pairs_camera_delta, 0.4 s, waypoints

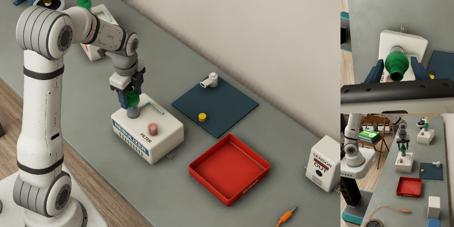R -117 -48 1700, 5 65 76, 54 -66 53, 59. Base. Camera 2229, -5 -65 -76

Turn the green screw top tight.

position x=+0 y=+0 z=+0 rotation rx=-1.3 ry=-15.1 rz=-17.5 grip=-15
